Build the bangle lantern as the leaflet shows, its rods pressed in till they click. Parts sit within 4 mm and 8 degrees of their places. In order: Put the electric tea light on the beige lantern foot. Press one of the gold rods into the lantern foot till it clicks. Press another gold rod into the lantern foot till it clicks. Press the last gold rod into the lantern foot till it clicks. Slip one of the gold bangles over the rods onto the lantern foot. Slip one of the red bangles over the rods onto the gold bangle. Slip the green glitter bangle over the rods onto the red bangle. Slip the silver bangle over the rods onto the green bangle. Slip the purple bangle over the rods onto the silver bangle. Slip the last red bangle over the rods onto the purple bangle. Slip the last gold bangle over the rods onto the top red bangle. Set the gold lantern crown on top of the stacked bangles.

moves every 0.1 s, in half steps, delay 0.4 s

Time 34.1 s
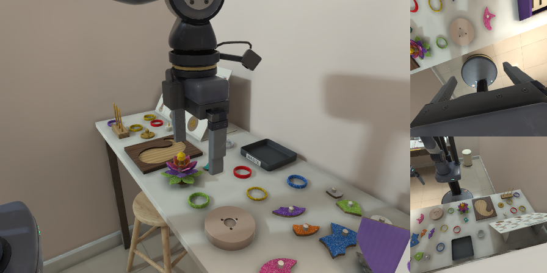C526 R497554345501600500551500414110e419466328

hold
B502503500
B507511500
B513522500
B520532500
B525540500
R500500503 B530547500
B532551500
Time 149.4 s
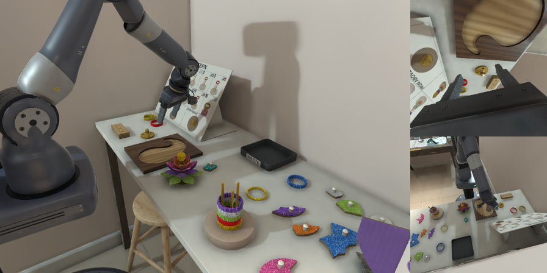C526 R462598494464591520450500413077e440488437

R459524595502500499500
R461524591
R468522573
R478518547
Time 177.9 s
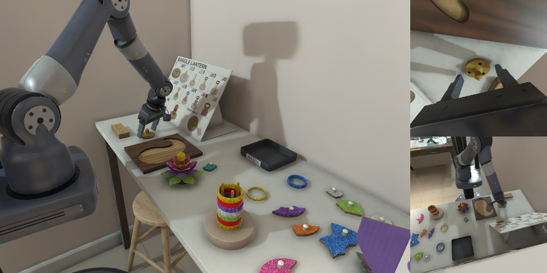C526 R439619504465591520451500413066e435496450

hold
R500478497500500500490
R502454493
R517440469500502500500
R532440443500506500500
R543448421501508502500
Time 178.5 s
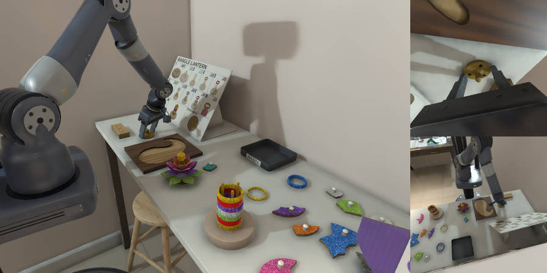C526 R439619504465591520450500413057e435496450

R547460413500508500500
R550466411500508500500
R550466411500508500500
R550468411500508500500
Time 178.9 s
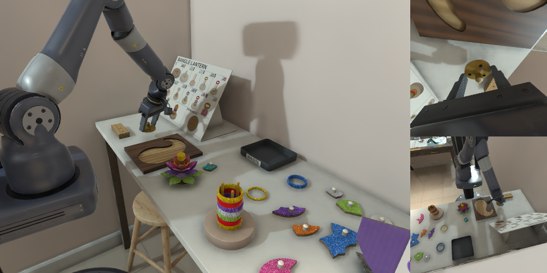C526 R443608498465591521449500414057e434488442

R550468411499508498500
R551468410497508500500
R550470408498508501500
R551472410500510500500
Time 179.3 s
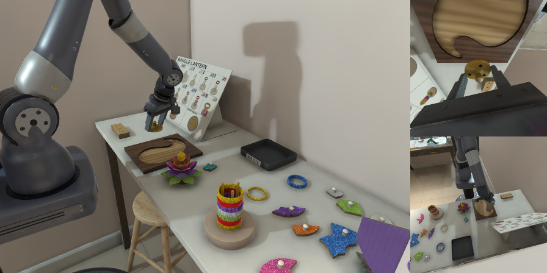C526 R455599476467591524442501418057e437479424

R551474410500510500500
R551476410500508500500
R553478408499508498500
R553478408499508498500
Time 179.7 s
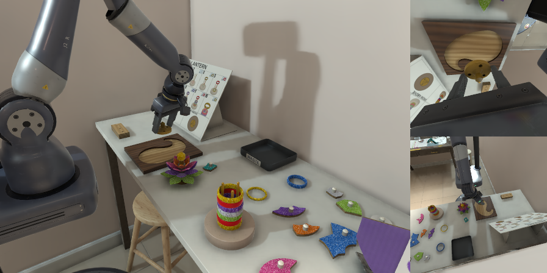C526 R466593456468591526437500422057e438475411

R551480410498508501500
R553484408498508501500
R553486408499508498500
R555486407499510498500
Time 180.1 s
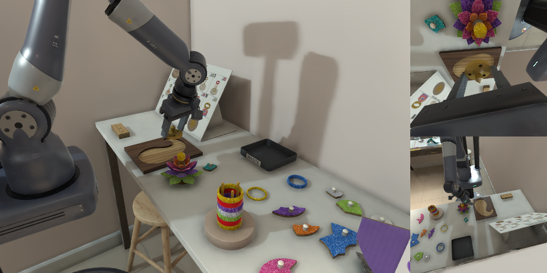C526 R478588436470591528432501427057e439474401

R555490407500510500500
R553492408500508500500
R555494407500508500500
R553494408500510500500
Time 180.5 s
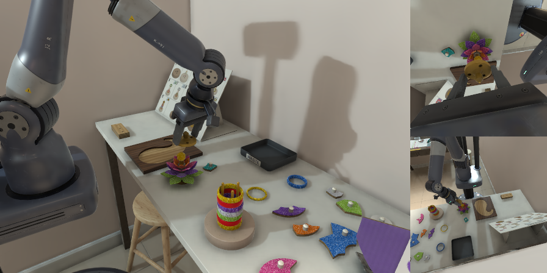C526 R489584416472591530427500432057e443475392

R553494408499510498500
R551494410497508500500
R549496414498508501500
R539502429500506500500
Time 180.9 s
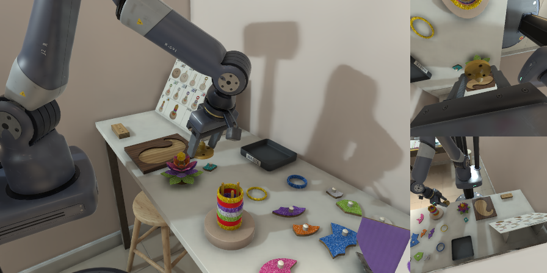C526 R501582396474591532422500437057e450479383

R526506452499504498500
R513508477
R502508493
R498504501
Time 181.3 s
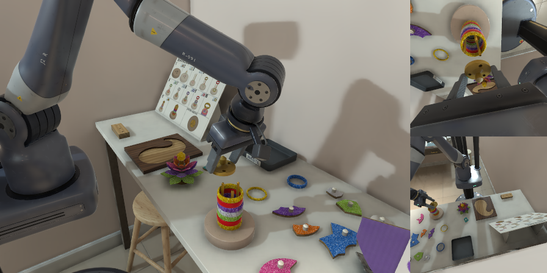C526 R512581376476591534418500442057e457486374

hold
hold
hold
hold
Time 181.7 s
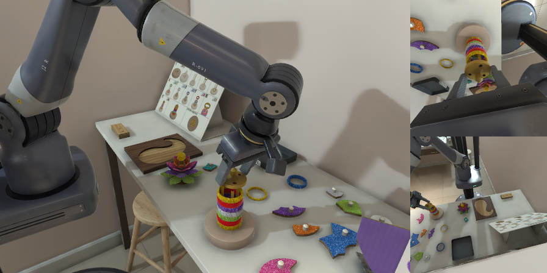C526 R515583371477591533418500443057e458488373

hold
R497500502
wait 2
R498498501
hold
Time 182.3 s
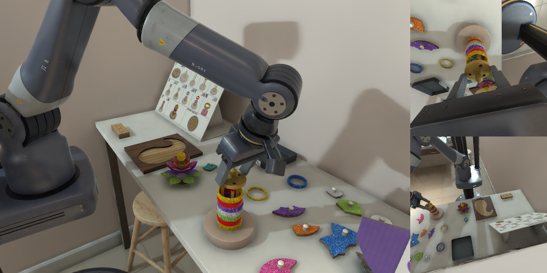C526 R515583372477591533418500443057e458488373

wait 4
R497506500500502500500
R496512501
R497512500
R497508500
R497508500
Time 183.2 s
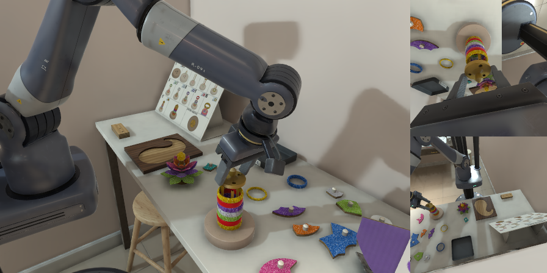C526 R515584372477591533418500443057e458488373

R498508501
R500508500
R500506500
hold
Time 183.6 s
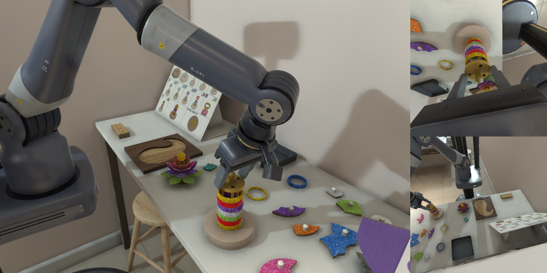C526 R514586372477591533417500444057e459488373

R497500500
hold
hold
R500504500
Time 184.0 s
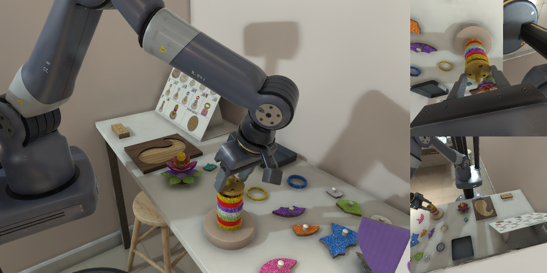C526 R514588372477591533417500444057e460489373

R500510500
R498512501
R498510501
R498506501
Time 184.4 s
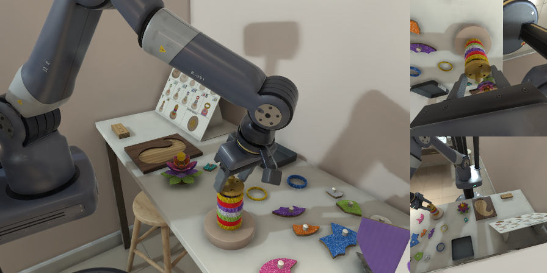C526 R514588372477591533417500444057e459489373

hold
hold
R497502500502500499515
hold
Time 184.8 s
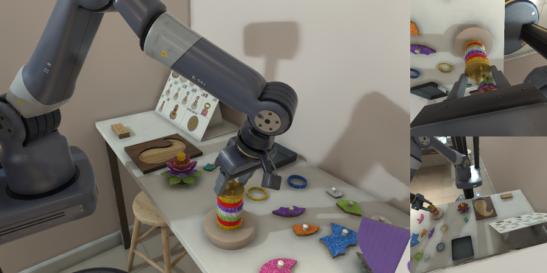C526 R514590372477591533417500444057e460490372

hold
hold
R500488500
R500470500
R498446497
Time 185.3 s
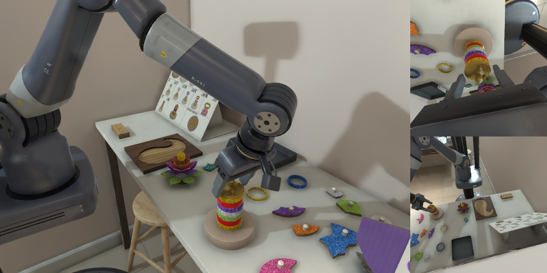C526 R514591372477591534417500444072e460490372

R494422492
R490408487
R488406484
R489418483
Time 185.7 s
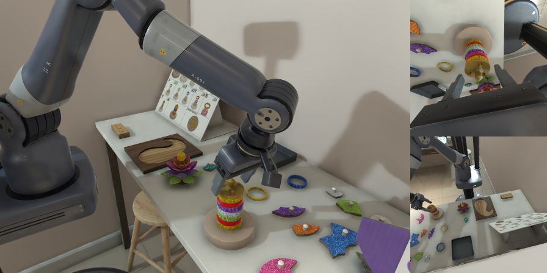C526 R514586372477591534417500444072e458488373

R490440487
R494462492
hold
hold
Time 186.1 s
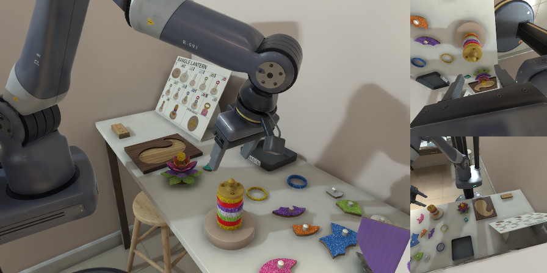C526 R512567369478591534417500444072e450481373

hold
hold
hold
hold
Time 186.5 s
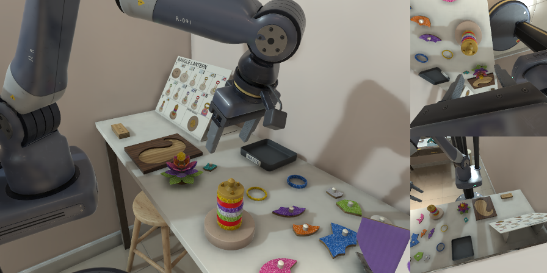C526 R511561367477591534417500444072e449480373

hold
hold
hold
hold
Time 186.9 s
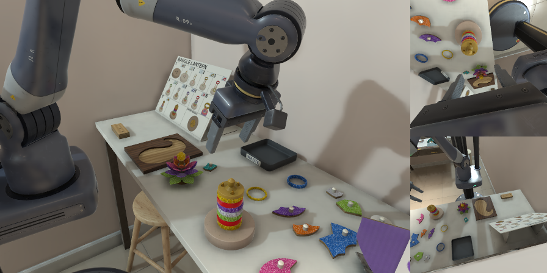C526 R511561367477591534417500444072e449480373

hold
hold
hold
hold
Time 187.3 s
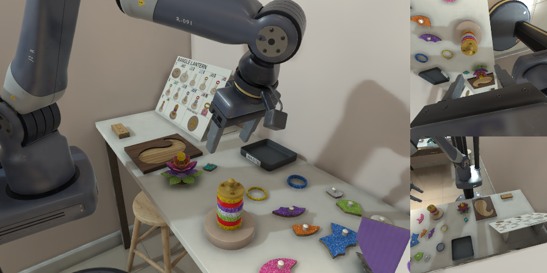C526 R511561367477591534417500444072e449480373

done
